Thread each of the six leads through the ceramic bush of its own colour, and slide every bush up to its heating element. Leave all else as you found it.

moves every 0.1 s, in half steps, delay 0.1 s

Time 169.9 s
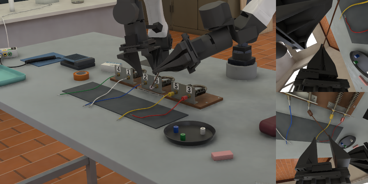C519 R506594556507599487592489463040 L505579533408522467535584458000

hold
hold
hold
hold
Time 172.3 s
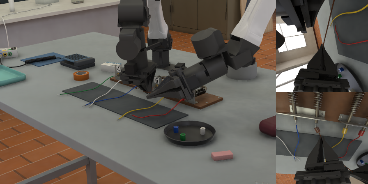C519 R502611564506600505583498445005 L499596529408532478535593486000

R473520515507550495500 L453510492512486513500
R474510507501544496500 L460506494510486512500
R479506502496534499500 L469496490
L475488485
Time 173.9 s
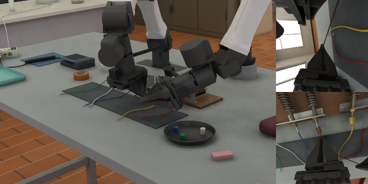C519 R499614566511599506565497424005 L494601532408532479534594495000

hold
hold
hold
hold
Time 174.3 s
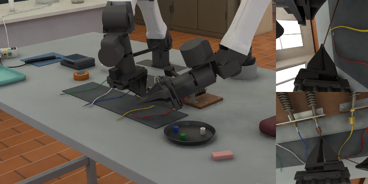C519 R499614566511599506565497424005 L494601532408532479534594495000

hold
hold
hold
hold
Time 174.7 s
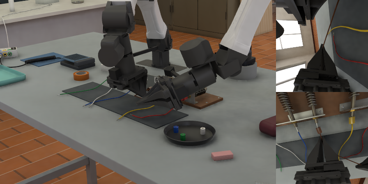C519 R499614566511599506565497424005 L494601532408532479534594495000

hold
R495502513508506500500 L490488480501488506500
R501512525519506496500 L492488478503486507500
R503514527521506496500
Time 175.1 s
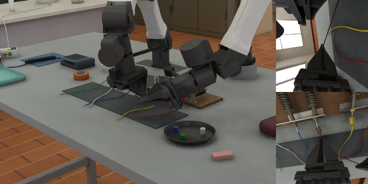C519 R499614566512599506565497424005 L494601532408532478534594495000

R501514527 L494488480
hold
hold
hold
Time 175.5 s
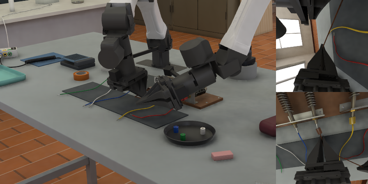C519 R500615567512599509565499424005 L493601532408532478533594497000

hold
hold
hold
hold
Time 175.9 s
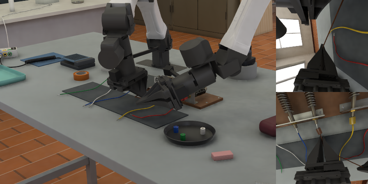C519 R500615567512599509565499424005 L493600532408532478533594497000

hold
hold
hold
hold
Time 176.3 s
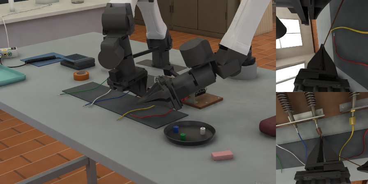C519 R500615567512599509565499424005 L493601532408532478533594497000

hold
hold
hold
R499500526516496503500 L494488478501488504500
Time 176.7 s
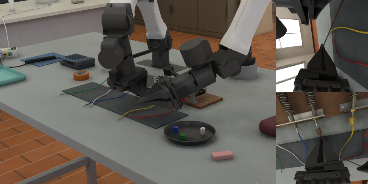C519 R500615567512599509565499424005 L493601532408532478533594497000

R498494528516490509500 L495486476503486505500
R498492528516488509500
R494492527
L494486478
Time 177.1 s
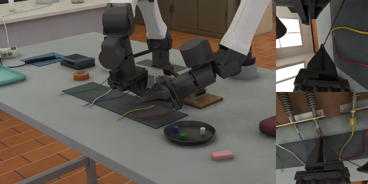C519 R500614568511599510566501425005 L493600531408532477533594498000

hold
hold
hold
hold
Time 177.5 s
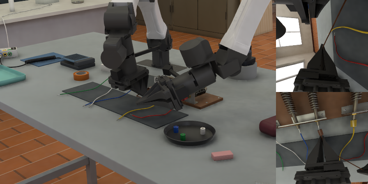C519 R500614568510599512567502426005 L493600531408532477533594499000

hold
hold
hold
hold
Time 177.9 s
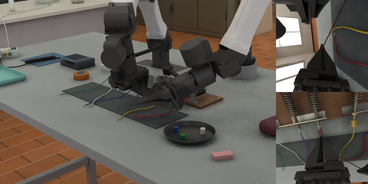C519 R500614568510599512567502426005 L493600531408532477533594499000

hold
R492496509503498507500 L492494488500498502500
R494494501494498509500 L491500492498506500500
R500494502494500509500 L493508493498510498500
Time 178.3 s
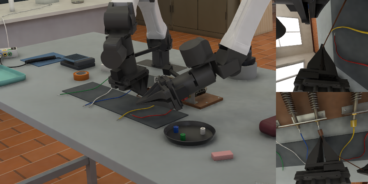C519 R500614568510599512567502426005 L493600531408532477533594499000

R505494507493502507500 L496516491499512496500
R512490513 L497520485499512494500
R516484513493502503500 L497524483499510494500
R519484516 L498522481499508494500
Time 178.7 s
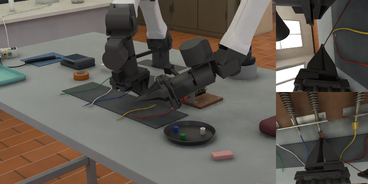C519 R501615569509599511567502426005 L493600532407532482533595497000

R522486515494502501500 L495518485501508496500
R521486517494502499500 L495514487
R520486514
hold
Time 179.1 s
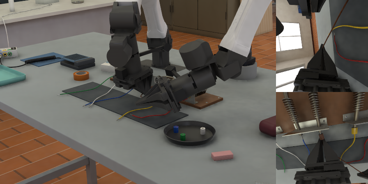C519 R504614572509599509567501426005 L493601531406532485533594496000

hold
hold
hold
hold
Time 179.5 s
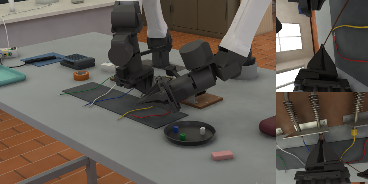C519 R504614572509599508566500425005 L493601531406532486532595496000

hold
R502460492487494495539 L497520493499504494500
R493440476475488495500 L495524497499506494500
R486438458462480494500 L494524499499510494500
R485446444450474494500 L494524501501512494500
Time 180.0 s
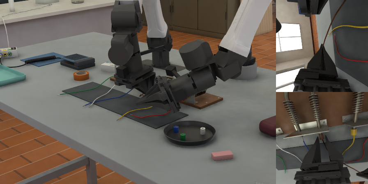C519 R503613571510599506568498426042 L493601531406531486532595495000

R481458431442470494500 L494524501501512494500
R481468425438468494500 L494522501501514494500
R484474425438466494500 L494520499501514494500
R486476428438464494500 L494522499499514494500
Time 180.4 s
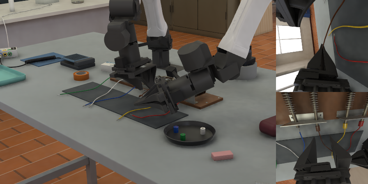C519 R501608565512598487575482437044 L492601532405531491532595494000

R488472426438464494500 L494522499499514494500
R486468426436464495500 L494522499499514494500
R486464426436464495500 L494522501501514494500
R488466428436464495500 L496522499501512494500
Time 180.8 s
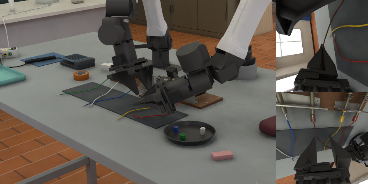C519 R499608557518593468582468453044 L491601532405531495531595492000

R492484431440464494500
R497506432445464491500
R511522435449466492500
R523534437455468493500
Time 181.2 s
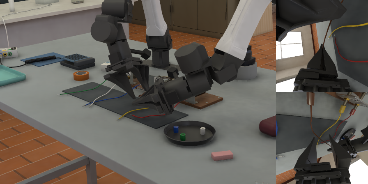C519 R498607549526583451586457473044 L491601532405531498531595491000

R524538450466474495500
R521536467478482496500
hold
hold
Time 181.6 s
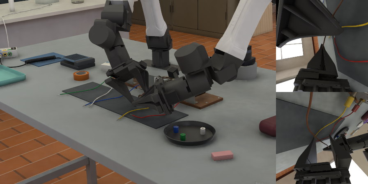C519 R499610543533575442587453488044 L491601532405531499531595491000

hold
hold
hold
hold
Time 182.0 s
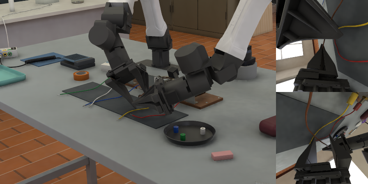C519 R499609542533573440587452491044 L491601532405531499531595491000

hold
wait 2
R510520502500494498460
R510520502500494498460
R510520502500494498460
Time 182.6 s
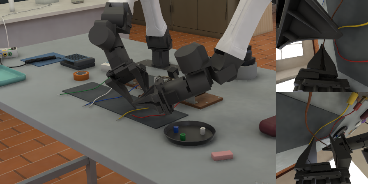C519 R499609542533573440587452491044 L491601532405531499531595491000

R510520502500496498478
hold
hold
R510520502
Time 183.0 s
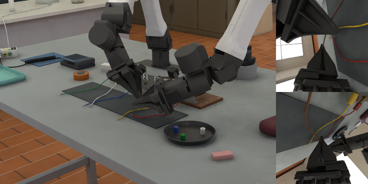C519 R500609542533573440588452491000 L491601532405531499531595491000

hold
hold
L500500500500500500500
hold
hold
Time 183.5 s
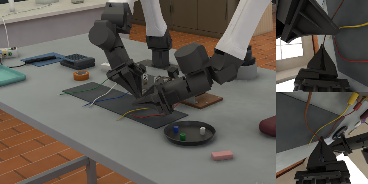C519 R500609542533573440588452491000 L491601532405531499531595491000

hold
hold
R508518502 L498512498501502496522
R502518502502496498500 L499514496499502494521
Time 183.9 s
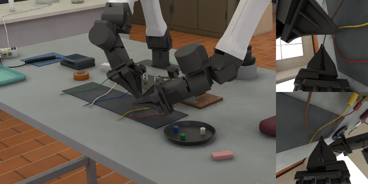C519 R500609542533573440588452491000 L491601532405531499531595491001

R490516508513500505500 L501486494495502493500
R478516518524506513500 L508456491491502492500
R464514527537510520500 L518440483487500485500
R452512533543512527500 L527426477482500478500
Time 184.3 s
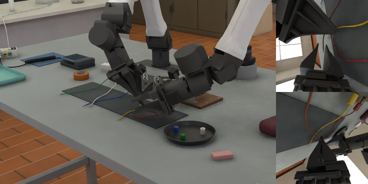C519 R499610543532575442588454489000 L492603533406535499535593490021

R449512543551514531500 L527426467478500475500
R451516551555514531500 L526448460478500469500
R453522562562518529500 L531480459481500462500
R454522564563520529500 L538512463485500454500
